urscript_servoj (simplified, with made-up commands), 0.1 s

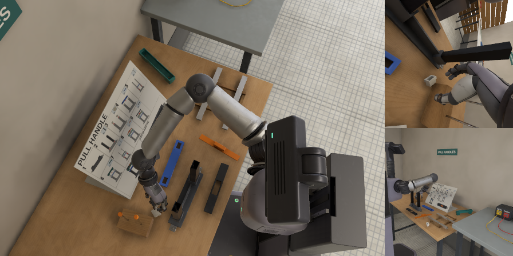R joints 114 32 50 103 -26 -47 -124, 419 15 84, 26 30 -92, -82 57 -5, 48, tips 12 9 104, 20 70 105, 5 70 105, -8 34 56. Torso joints 677. Base. Camera 268 224 1349, 4 -37 -93, -99 -14 1
servoj([1.9867, 0.5665, 0.8642, 1.8023, -0.4571, -0.8150, -2.1687])
rq_move(103)
set_thumb([0.012, 0.009, 0.104])
set_index([0.020, 0.070, 0.105])
set_middle([0.005, 0.070, 0.105])
set_ring([-0.008, 0.034, 0.056])
set_torso([0.677])
set_base([0.000, 0.000, 0.0000])

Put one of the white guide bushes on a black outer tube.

servoj([1.9035, 0.6881, 0.8620, 1.9738, -0.4961, -0.4642, -2.2144])
rq_move(102)
set_index([0.019, 0.070, 0.105])
set_base([0.000, 0.000, -0.0001])
